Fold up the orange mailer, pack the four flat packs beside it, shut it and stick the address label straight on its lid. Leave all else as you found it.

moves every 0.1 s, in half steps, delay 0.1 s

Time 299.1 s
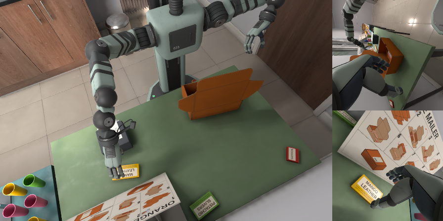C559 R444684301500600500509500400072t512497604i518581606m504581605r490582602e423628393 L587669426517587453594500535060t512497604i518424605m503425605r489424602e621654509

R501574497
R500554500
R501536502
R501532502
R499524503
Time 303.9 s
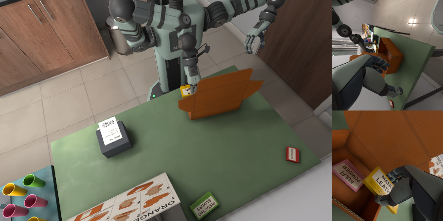C559 R519677382499600500520500402050t511509604i517571605m503571605r489571602e455600415 L587669426517587453594500535060t512497604i518424605m503425605r489424602e621654508

R577542508
R554570501499498498500
R523590493
R504582494
R496546497
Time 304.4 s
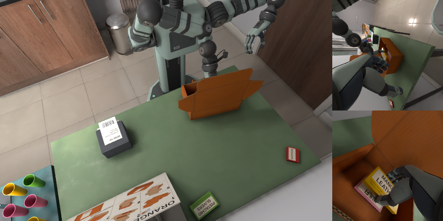C559 R538692383500600500522500402050t511509604i517571605m503571605r489571602e476607412 L587669426517587453594500535060t512497604i518424605m503425605r489424602e621654508

R496522502
R497514504
R498510501
hold
hold
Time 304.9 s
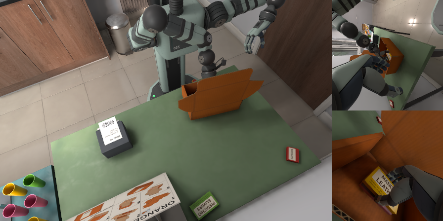C559 R538700383500600500522500402050t511509604i517571605m503571605r489571602e479610409 L587669426517587453594500535060t512497604i518424605m503425605r489424602e621654508

hold
hold
hold
R496498502
R496498500
hold
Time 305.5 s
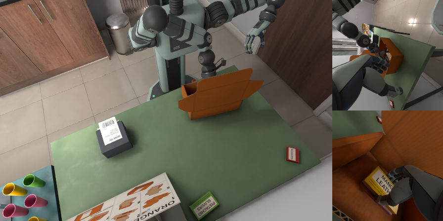C559 R538700383500600500522500402050t511509604i517571605m503571605r489571602e479610409 L587669426517587453594500535060t512497604i518424605m503425605r489424602e621654508

R496498502
hold
hold
R498500501t501523496
R498504501t501517498i500491500m500494500r500497500
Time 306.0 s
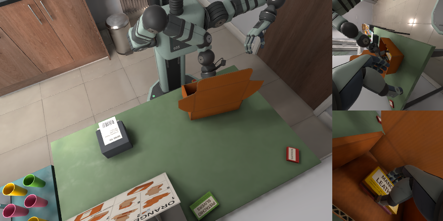C559 R537700383500600500522500402050t511509604i517571605m503571605r489571602e479610409 L587669426517587453594500535060t512497604i518424605m503425605r489424602e621654508

Rt500506500i500497500m500498500r500499500
Rt500499500i500501500m500501500r500501500
hold
Ri500501500m500501500r500501500
Rt500499500i500501500m500501500r500501500
Rt500497500i500503500m500503500r500503500
Rt500492500i500507500m500507500r500507500
Rt501493500i500506500m500506500r500506500
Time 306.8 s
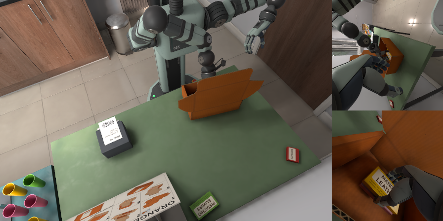C559 R537701383500600500522500402055t512506604i517574605m503573605r489573602e479610409 L587669426517587453594500535060t512497604i518424605m503425605r489424602e621654508

Rt501496500i500503500m500503500r500503500
R498490501i500499500
R497452504t500501500m500499500
R495412507t500498500i500502500m500502500r500503500 L498498496500498500500t500501500i500499500m500499500r500499500
R484398508t500497500i500504500m500503500r500504500e453462527 L506500475504490505500t500504500i500496500m500495500r500495500
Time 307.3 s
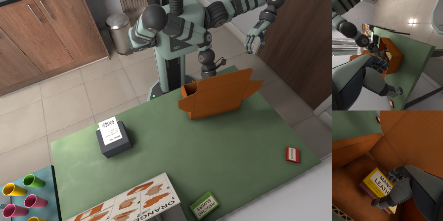C559 R537696383500600500522500402066t512500604i517578606m503579605r489578602e478608411 L587669426517587453594500535060t512497604i518424605m503425605r489424602e621654508

R469404504e441466521 L513502454509482509500t500507500i500493500m500493500r500493500
R438432496501498502500e425474509 L518504440511476510500
R411462489501496502500e406482498 L519504438510476511500e501466460
R396482487500496500500e395492493 L519502438510476511500e501470455
R392490487500496500500 L517502439510476511500
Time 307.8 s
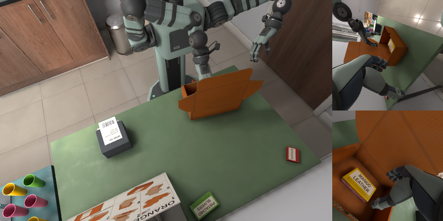C559 R525676382500600500523500403072t512497604i518582605m503581605r489582602e458600415 L591670414517591463587504550073t512504604i518417605m503418605r489418602e621646501

R394494486 L518502440509476509500
R395494488500498500500e388528489 L519502442509476509500
R396494486500496500500e384544484 L521502441510476511500
R397494478501496502500e390548493 L519504438510476511500
R411494458501496502500 L516504437510476511500
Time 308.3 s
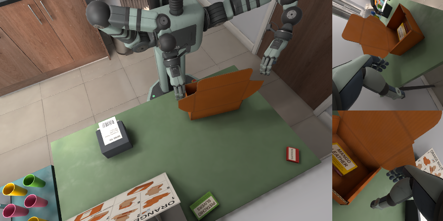C559 R496673378500600499526499404072t512497604i518582605m503581605r489582602e427605413 L597672398515596477572506569074t512504604i518417605m503418605r489418602e619637488

R436494435500494500500 L516506437509478509500
R471496412500494500500 L515506435509480509500
R500498398501494502500 L513508434506482508500
R514496394499494503500 L510510433506482508500
R515496397498494501500 L507510437505484506500
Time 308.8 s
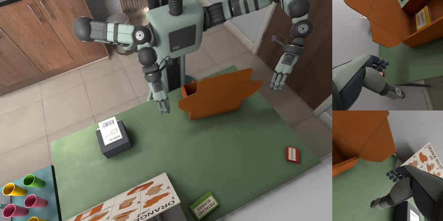C559 R483672358500600501532501405072t512497604i518582605m503581605r489582602e415615409 L601674380509599488557505582074t512504604i518417605m503418605r489418602e614632472

R518496398497494499500 L506508437505484506500
R523498400497492499500 L505508436505484506500
R540504408498490501500 L505508436505486506500
R555512416498490501500 L507510435507486505500
R568518423496488500500 L508510434508484507500
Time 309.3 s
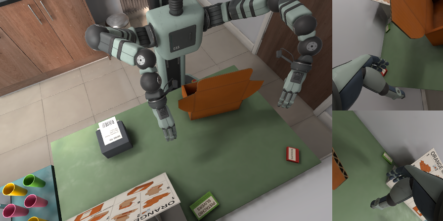C559 R491672331500600501539501408072t512497604i518582605m503581605r489582602e429617398 L603677362504600495543502590074t512504604i518417605m503418605r489418602e606630453

R575520429497486499500 L505510440505484506500
R575520433497486499500 L502504466
R571518440497486499500
R545508465498490501500
R515500490
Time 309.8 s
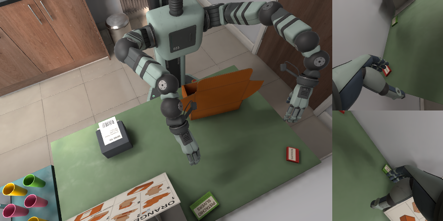C559 R510679311500600501550501413072t512497604i518582605m503581605r489582602e455625388 L604679350500600500534500594074t512504604i518417605m503418605r489418602e594633438

L497496504500500500500
hold
L496500502
hold
hold
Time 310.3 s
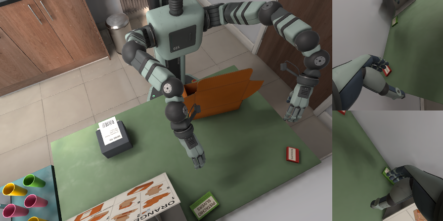C559 R512679309500600500551500414072t512497604i518582605m503581605r489582602e459627388 L604679350500600500534500594074t512504604i518417605m503418605r489418602e594633438

R500498504
R500498504 L498498505
hold
hold
L497500504
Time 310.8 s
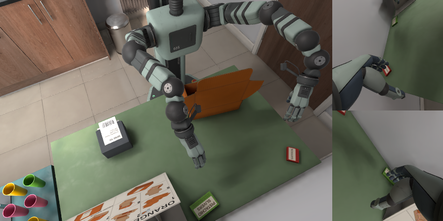C559 R513679309500600500551500414072t512497604i518582605m503581605r489582602e459627388 L604679350500600500534500594074t512504604i518417605m503418605r489418602e594632438

hold
B503499501
B511495502
B522489504
B533484507
B541481508
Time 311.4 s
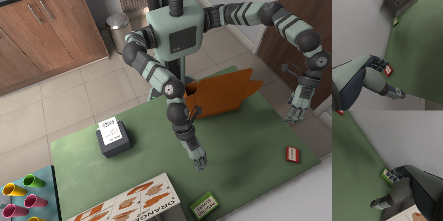C559 R514678306499600500552500415072t512497604i518582605m503581605r489582602e459627382 L605678347500600499534501594074t512504604i518417605m503418605r489418602e594633434

B544480509
B542480509
B538482508
B531486506
B521490504
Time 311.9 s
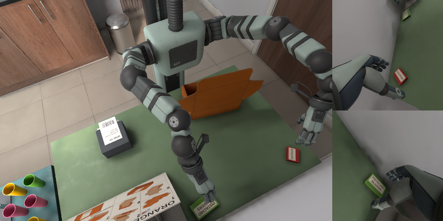C559 R518679280500600500555500416072t512497604i518582605m503581605r489582602e461627357 L607679324500600500530500595074t512504604i518417605m503418605r489418602e594632413

B510495502
hold
hold
hold
hold
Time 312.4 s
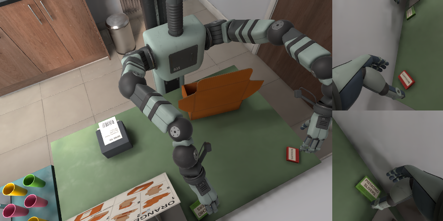C559 R519678275500600500555500417072t512497604i518582605m503581605r489582602e461626350 L608678320500600500530500595074t512504604i518417605m503418605r489418602e595632408

hold
hold
hold
hold
hold
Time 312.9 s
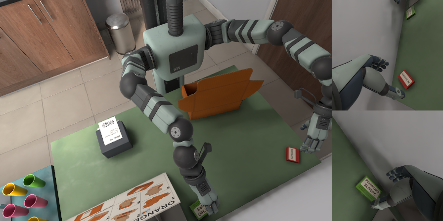C559 R519679275500600500555500417072t512497604i518582605m503581605r489582602e461627350 L608679319500600500530500595074t512504604i518417605m503418605r489418602e595632407

R501522497i500499500 L498524496
R503546492 L497548488
R504556489 L498556486
R504554489 L496556487
R505552491499498498500 L495556489
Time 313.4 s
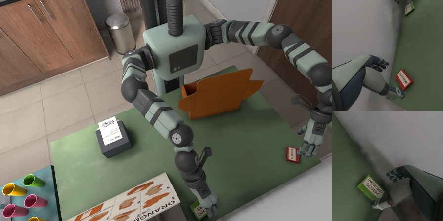C559 R520687273499600500555501417072t512497604i518581606m503581605r489582602e462631348 L608687317500600500530500595074t512504604i518417605m503418605r489418602e596637406

R505550493 L497552490
R500544496 L499546494
R500536500 L499538498
R497534504 L497532504
R499530503 L498528505
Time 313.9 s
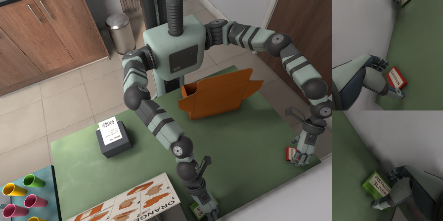C559 R521700271500600500556500417072t512497604i518581606m503581605r489582602e462637345 L608701314500600500530500595074t512504604i518417605m503418605r489418602e597644404

R499518503 L499518503
hold
hold
Rt500502500i500499500m501498500r500498500 L497498504t500497500i500502500m500501500r500501500
Rt500506500i500496500m500494500r500495500 Lt500494500i500506500m500505500r500505500
Rt500509500i500492500m500491500r500492500 Lt500491500i500509500m500508500r500508500
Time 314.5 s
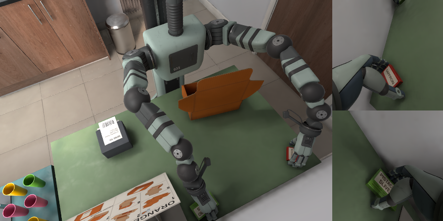C559 R521704271500600500556500417071t512497604i518581606m503581605r489582602e462639344 L608705314500600500530500595073t512504604i518418605m503418605r489418602e598646404

Rt500511500i500490500m500489500r500490500 Lt500490500i500510500m500511500r500510500
Rt500512500i500489500m500489500r500489500 Lt500489500i500511500m500511500r500511500
Rt500502500i500501500m500499500r500494500 Lt500497500i500502500m500501500r500506500
Rt501509500i500498500m500499500r500496500 Lt500489500i500504500m500500499r500501500
Rt501518498i500494499m500497499r501498500 Lt501480498i500507500m500501499r501501500
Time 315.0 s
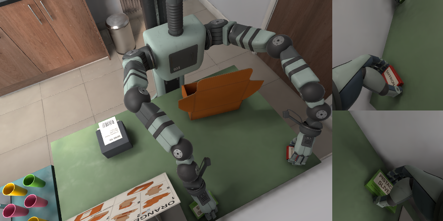C559 R521704271500600500556500417052t512506604i517570606m503570605r489570602e462639344 L608705315500600500530500595054t513496604i518429605m503428606r489429602e598646404

Rt501524497i500489499m500494499r501497500 Lt501476497i499511499m500505499r501502500
Rt501522497
Rt501523497i500487499m500492499r500496499 Lt500477497i499514499m500508499
Lt500478497
hold
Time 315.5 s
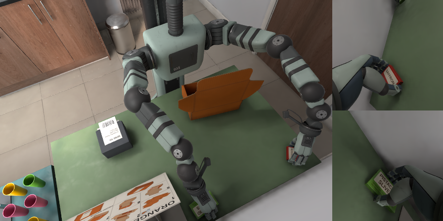C559 R521704271500600500556500417050t513508604i518570605m503570605r489570602e462639344 L608705314500600500530500595052t513492604i517428605m503427605r490427602e598646404

Li500514499
hold
hold
L498498501
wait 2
Rt500523496m501493499
hold
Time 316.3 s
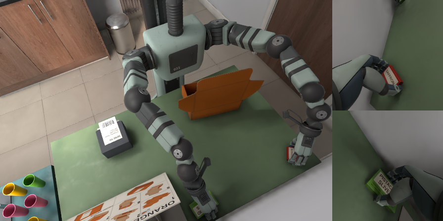C559 R521704271500600500556500417049t513508604i518570605m503570605r489569602e462639344 L607705314500600500530500595052t513493604i518428605m503428605r490428602e598646404

R498476505 L498482505
R496430511 L497452508
R490398525500502500500 L495428513
R480398547500504500500 L493420517t499477497
R469420566500508500500e446444526 L493428523
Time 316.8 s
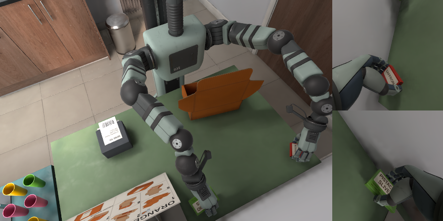C559 R519689274500600500555500417049t513508604i518570605m504570605r489570602e461632347 L607694316500600500530500595052t513493604i518428605m503428605r490428602e597641405

R459442582500512500500e429450527 L493436532
R452458589502512499500 L494446547e519474540
R449466593502512499500 L492460562e532480553
R443472594502512499500 L492472571e538484566
R434480589502510499500 L491476573e536490567
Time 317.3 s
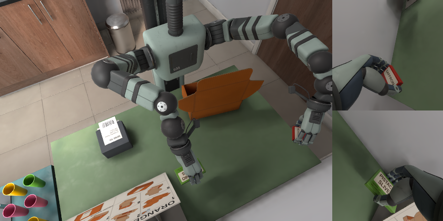C559 R507675297500600499546499411049t513508604i518570605m504570605r489570602e441618356 L606680327500600500530500595052t512493605i518428605m503428605r490428602e601632416

R427488584502508499500 L491478573
R423494579503508501500 L490480571
R439498562503506501500 L492486557
R472498529 L496492529
R494500505
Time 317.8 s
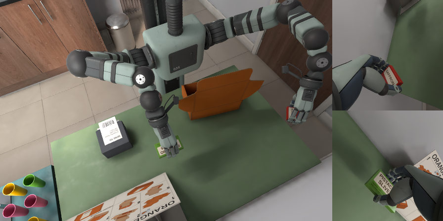C559 R489672316500600499540499408049t513508604i518570605m504570605r489570602e419616367 L604675345500600499530500595052t512493605i518428605m503428605r490428602e610630434

hold
hold
hold
hold
R497498504 L499496503
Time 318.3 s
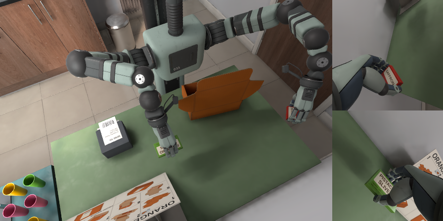C559 R489673316500600500540500408049t513508604i518570605m504570605r489570602e418616367 L604675344500600500530500595052t512493605i518428605m503428605r490428602e610630434

hold
hold
Lt501477497i500513499m501507500r499503499
hold
hold
B495503498
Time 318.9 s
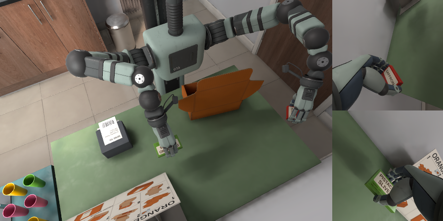C559 R489673316500600500540500408049t513508604i518570605m504570605r489570602e418616367 L604675344500600500530500595052t512493605i518428605m504428605r489427602e610630434

Rt499523497r501496500 B485508494
B474515489
B465520485
B457525481
R502496504 B451528479
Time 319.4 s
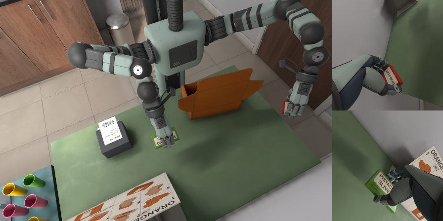C559 R486673327500600500537500407049t512508605i518570605m504570605r490570602e417616381 L602675352500600500533500594052t512493605i518428605m504428606r489427602e611630443

B446531477
B444532476
B445532476
Lt502477497r501504500 B447531477
B450529479
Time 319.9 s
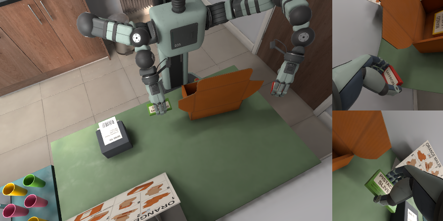C559 R480672362500600500529500404049t512508605i518570605m504570605r490570602e416616421 L597674377500600500541500591052t512493605i518428605m504428606r488428602e614630465

B456525481
B464521485
Rt501524496i499489499r500496500 B473516488
B482510492
hold
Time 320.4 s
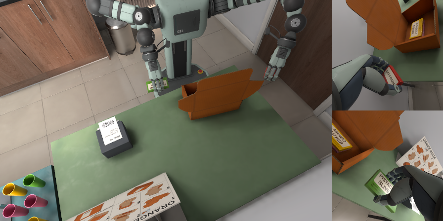C559 R478672388500600500523500403049t512508605i518570605m504570605r490570602e418616451 L596675395500600500547500588052t513493605i518428605m504428606r489428602e618630482

hold
hold
hold
hold
hold
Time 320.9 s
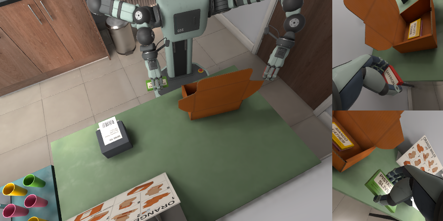C559 R477673389500600500522500402049t513508605i517570605m504570605r489570602e418616454 L596675396500600500547500588052t513493605i518428605m504428606r489428602e618630483

hold
hold
R539502497
R580502495 L499498503
R599502493
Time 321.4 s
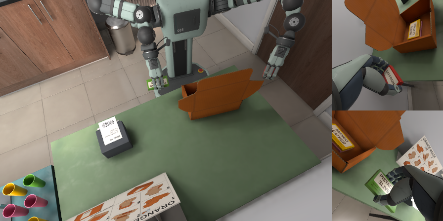C559 R481673390500600500522500402049t513508605i517570605m504570605r489570602e420615452 L595675396500600500547500588052t513493605i518428605m504428606r489428602e619630484

R598504491
R593504491
R593504491
R596502492497500499500
R594504493
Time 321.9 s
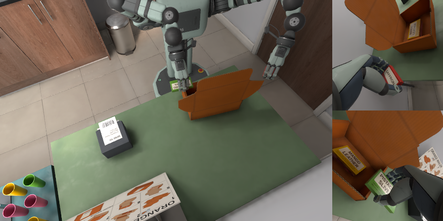C559 R507674387500600501522501402049t513508605i517570605m504570605r489569602e445609445 L596675396500600500547500588052t513493605i518428605m504428606r489428602e619630484

R594504493e593514482
R589508491
R577530490 Lm499506499
R564552490t502523496m500492499
R535574490
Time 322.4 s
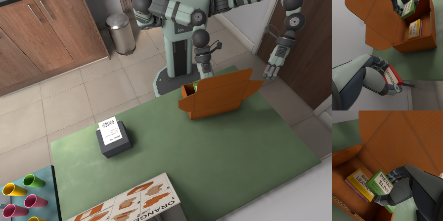C559 R533679385500600500522501402049t513508605i517570605m504570605r489569602e469613441 L596675397500600500547500588052t513493605i518428605m504428606r489428602e619630484

R509582491
R498562496
R498532501
R496516502
R496514502
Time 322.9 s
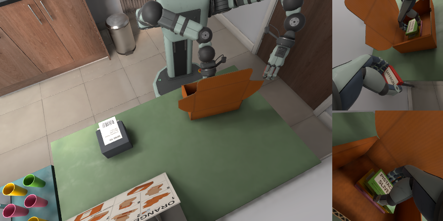C559 R538695383500600500522500402049t514508605i517570605m503570605r489569602e475621436 L596675396500600500547500588052t513493605i518428605m503428606r489428602e619630484

hold
hold
Rt499523496i501487499
hold
hold
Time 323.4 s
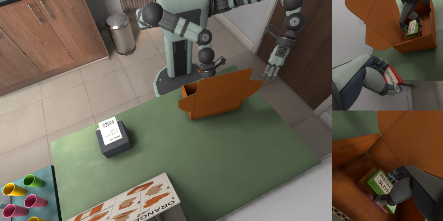C559 R538697383500600500522500402049t514508605i517570605m503570605r489569602e475622435 L596675397500600500547500588052t513493605i518428605m503428606r489428602e619630484

R498500501
hold
R497502499
hold
R497502499
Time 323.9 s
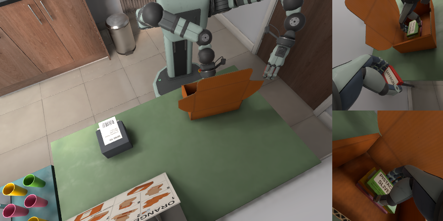C559 R538697382500600500522500402049t514508604i518570606m504569605r490569602e475622435 L596675397500600500547500588052t513493605i518428605m503428606r489428602e619630484

hold
Lt500477497r501503501
Rt499514498i500493499m500496499r500498500
Rt500502500i500499500m500499500r500499500
Rt500499500i500501500m500501500r500501500
hold
Ri500501500m500501500r500502500
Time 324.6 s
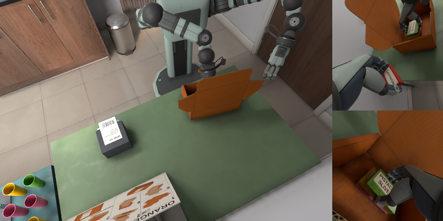C559 R538697382500600500522500402052t514506604i518570605m504570605r490569602e475622435 L596675397500600500547500588052t513493605i518428605m503428606r490428603e619630484

Rt500501500i500501500m500502500r500502500
Rt500497500i500505500m500504500r500505500
Rt500493500i500507500m500507500r500507500
Rt499494500
Rt499498500i500502500r500504500
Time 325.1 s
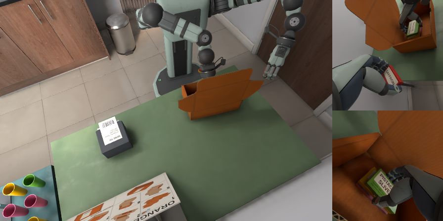C559 R538698382500600500522500402062t513501604i518577606m503576605r489576602e475622435 L596675397500600500547500588052t513493605i518428605m503428606r490428603e619630484

R497480504m500501500
R496436506
R487404511498496501500t500503500i500498500m500498500r500498500
R468406511493486503500t500505500m500499500e456460523
R451430508490476503500t500501500i499500500r500499500
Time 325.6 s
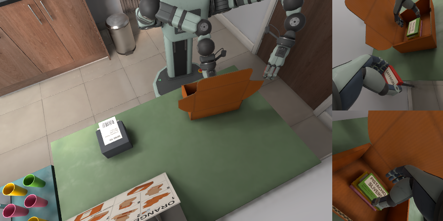C559 R536684383499600499525499403063t513501604i518577606m503577605r489577602e473616439 L596675397500600500547500588052t513493605i518428605m503428606r490428603e619630484

R438460501488468503500t500501500i500499500m500499500
R434484501487466504500
R432494501487466504500
R435496502487464504500 L484498499500494500500
R432496501487464504500 L445500491500482500500
